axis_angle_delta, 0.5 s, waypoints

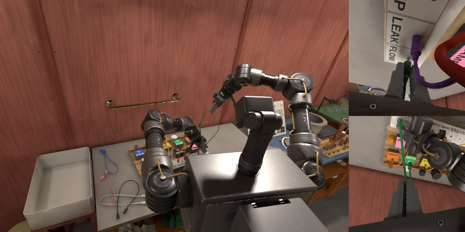R 589 -103 389, 28 28 -92, -71 70 0, 2. L 590 -100 88, 18 -53 -83, 95 31 0, 11. Camera -329 333 922, 84 -19 -51, -18 -98 7

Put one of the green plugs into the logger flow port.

right position: 0.1 -0.1 -0.2; rotation: 0.50 0.85 -0.17 0.1; gripper: 0.0
left position: 0.0 0.0 -2.0; rotation: 0.58 0.77 -0.28 0.3; gripper: 0.0
